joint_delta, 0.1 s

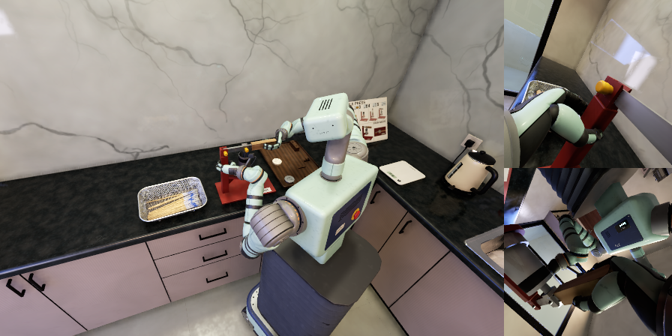R joints 89 74 -102 100 0 82 -59, 445 -117 277, 37 92 9, -93 37 0, 26, tips 13 20 105, 19 58 105, 3 59 105. L joints 24 -2 -33 119 -23 -95 151, 515 68 213, 90 -36 -26, -37 -93 0, 29, tips 13 -19 104, 17 -60 105, 3 -61 105. Torso joints 262. Base. Camera -205 583 918, 55 -53 -64, -67 -74 5

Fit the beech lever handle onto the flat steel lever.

R500501500501500500500515t500492500i499508500m500507500 L499499499501500499500485t502475492i500519494m500511497
